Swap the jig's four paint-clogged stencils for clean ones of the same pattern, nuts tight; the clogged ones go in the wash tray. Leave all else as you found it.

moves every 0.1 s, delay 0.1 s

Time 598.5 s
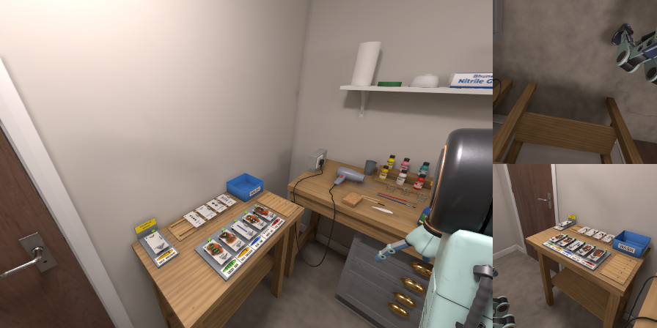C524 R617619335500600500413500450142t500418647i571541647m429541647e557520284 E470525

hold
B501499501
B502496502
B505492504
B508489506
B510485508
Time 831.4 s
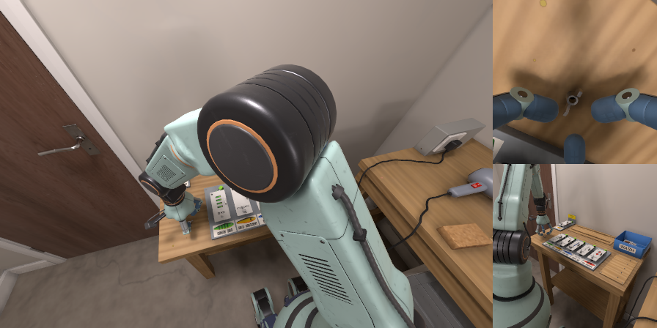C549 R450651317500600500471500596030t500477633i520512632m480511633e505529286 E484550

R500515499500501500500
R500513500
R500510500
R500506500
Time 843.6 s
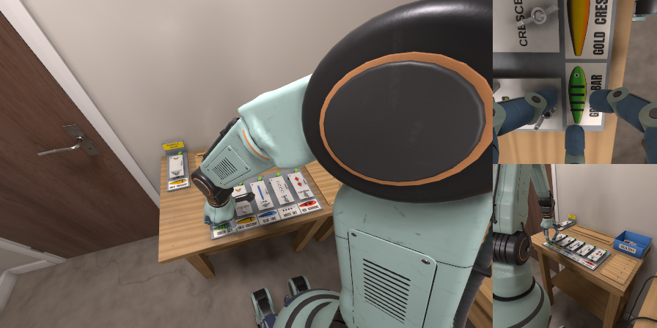C549 R482645312500600500475500403031t500474648i520511647m480511647e526516279 E484550

R489500492
R486500496t500505498
R486500502t500506498
R487500507
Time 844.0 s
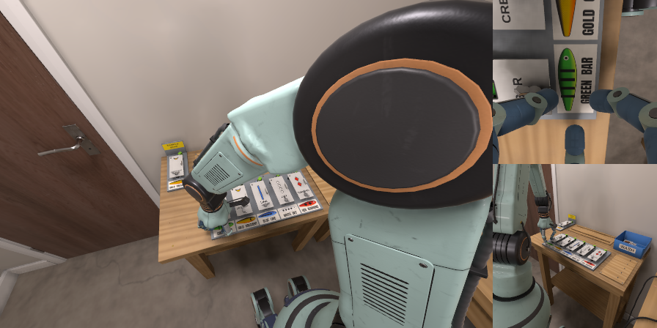C549 R477645310500600500475500403030t500476647i520511647m480511647e524516279 E484550

R490501511
R495501514
R501500515t500497501
R506500513t500495502
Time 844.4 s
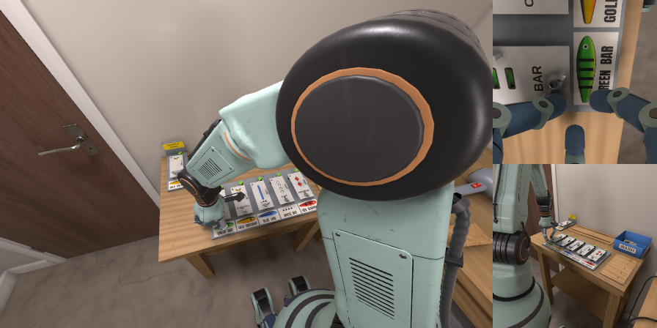C549 R474645314500600500475500403025t500483644i520511647m480511647e522518281 E484550

R510501510t500493503
R513501506t500492503
R515501500t500491503
R514501495t500492502
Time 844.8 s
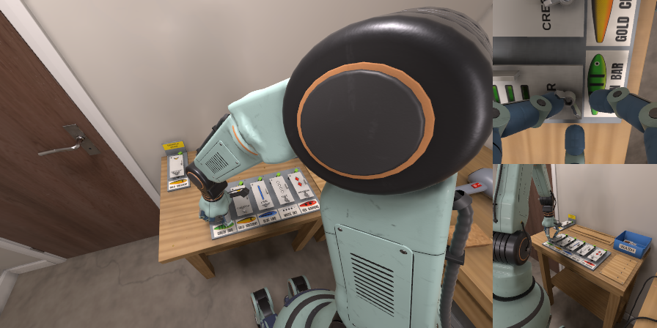C549 R479645317500600500475500403029t500479646i520511647m480511647e524518282 E484550

R510500490
R505500487t500499500
R499500486t500503500
R494500488t500505499
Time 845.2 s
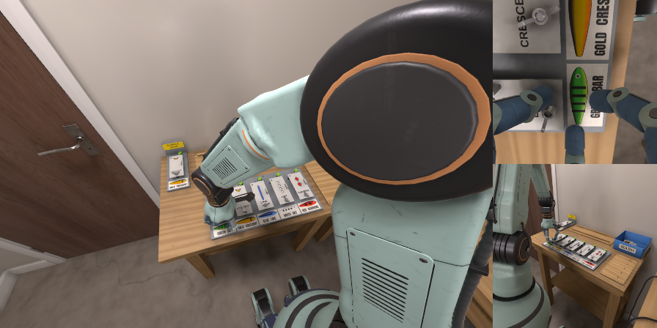C549 R482645313500600500475500403034t500471648i520511647m480511647e526516279 E484550

R490500491t500506499
R487500495t500507498
R486500501t500508498
R485500507t500507498
